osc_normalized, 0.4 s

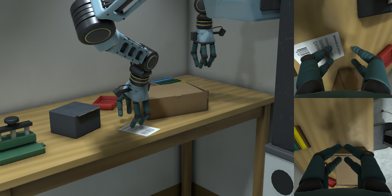R 534 -269 950, 3 -1 -100, -98 21 -3, 5, tips 19 -10 131, 19 11 131, -19 10 131, -19 -11 131. L 486 99 831, 34 2 -94, 94 8 34, 47, tips 19 30 131, 19 -33 131, -19 -33 132, -19 30 131. Base. Camera -599 816 1274, 78 -56 -28, -59 -81 -2

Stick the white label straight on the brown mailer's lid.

[0.000, 0.000, 0.000, 0.000, 0.000, 0.000, 0.92, 0.000, 0.000, 0.000, 0.000, 0.000, 0.000, 0.000, 0.000, 0.000, 0.000, 0.000, 0.000, -0.022, 0.027, -0.001, -0.068, 0.313, 0.115, 0.21, 0.000, 0.000, 0.000, 0.000, 0.022, -0.001, 0.000, 0.023, 0.000, 0.000, 0.000, 0.000, 0.000, 0.000, 0.000]
